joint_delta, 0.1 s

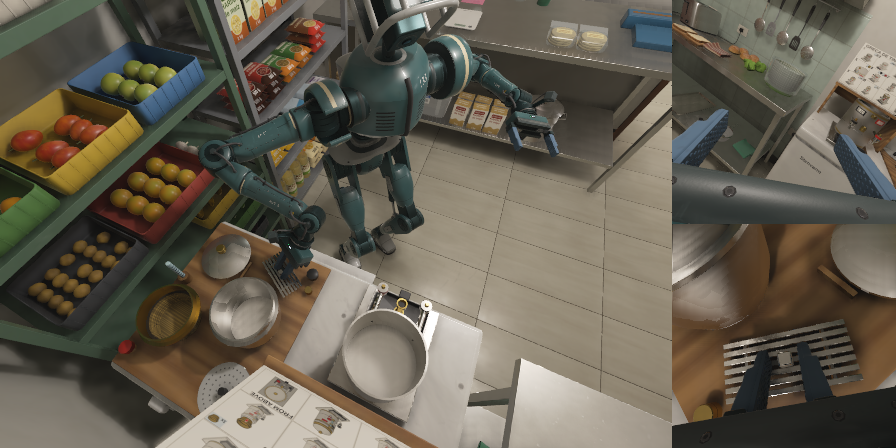R joints 100 95 -121 128 42 -95 -57, 299 -521 42, 6 -64 -77, -99 -10 0, 28. L joints -42 54 38 139 -88 19 -12, 403 286 207, 86 -51 -7, -48 -84 25, 110. Torso joints 379. Base. Camera 716 -508 863, -49 21 -84, 48 88 -6

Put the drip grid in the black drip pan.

R500500500500501500500472 B500500500
